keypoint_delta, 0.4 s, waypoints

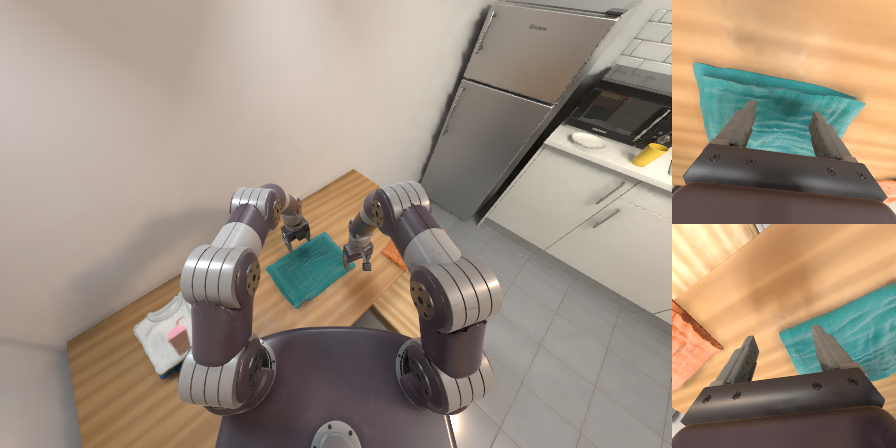R 78 767 410, 1 100 0, -92 0 -40, 76. L -153 775 505, 0 100 -1, 77 1 63, 75. Base. Head 0 52. Camera 1659, 0 79 61, 100 0 0

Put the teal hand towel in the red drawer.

R383529457485501522510500480 L498523501501501501500501502 B500500500
